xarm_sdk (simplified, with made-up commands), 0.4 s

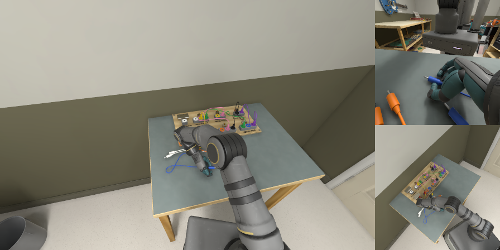R 387 111 -1, 9 -68 -73, -99 -13 0, 12, tips 14 22 90, 15 57 92, 6 36 62. Base. Camera 19 171 654, 69 10 -71, 15 -99 0
arm.set_servo_cartesian([387.4, 111.5, -1.1, 179.9, -43.1, -82.3])
arm.set_gripper_position(126)
arm.move_thumb(14.4, 22.3, 90.1)
arm.move_index(14.8, 57.1, 91.5)
arm.move_middle(5.5, 36.5, 62.0)
base.move(0.0, 0.0, 0.0)

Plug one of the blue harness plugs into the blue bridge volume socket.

arm.set_servo_cartesian([387.7, 111.6, -2.3, 179.9, -43.1, -82.2])
arm.set_gripper_position(60)
arm.move_thumb(14.4, 26.3, 90.1)
arm.move_index(14.8, 52.1, 91.5)
arm.move_middle(5.5, 36.5, 62.1)
base.move(0.0, 0.1, 0.0)
